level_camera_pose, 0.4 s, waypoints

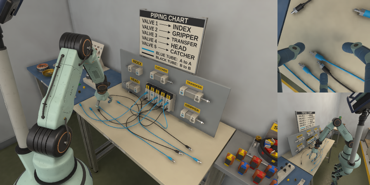R -259 743 1011, -15 89 43, 57 44 -70, 80, tips 0 -48 147, 41 24 147, -42 24 147. Base. Camera 799, 0 55 84, 100 0 0
R435686503485589543557544430080t500500500i500500500m500500500 B500500500

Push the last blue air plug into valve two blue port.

R436685505496591542554537425079
